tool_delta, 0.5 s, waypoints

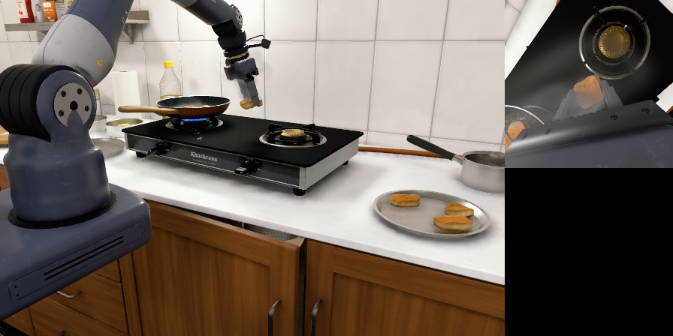R -4 181 1123, 28 95 13, 40 1 -91, 47. Base. Camera 1242, 0 33 95, 100 1 0

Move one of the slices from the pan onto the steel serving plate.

R551602534493503518499 B500500500
